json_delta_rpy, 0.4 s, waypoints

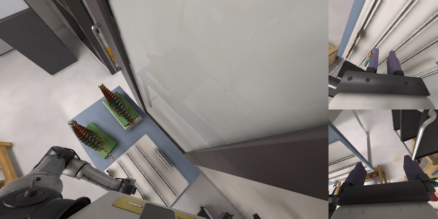R -23 -370 244, -30 7 -95, -62 -77 14, 94. L 2 176 143, -12 8 -99, 99 -9 -12, 24. Camera 215 13 981, 36 9 -93, 24 -97 0

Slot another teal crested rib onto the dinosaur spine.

{"right": {"position": {"x": 0.1, "y": 0.0, "z": -0.3}, "rotation": {"roll": 0.1, "pitch": 0.0, "yaw": 0.0}}, "left": {"position": {"x": -62.9, "y": -104.6, "z": -44.1}, "rotation": {"roll": -3.5, "pitch": 4.5, "yaw": -27.9}}}
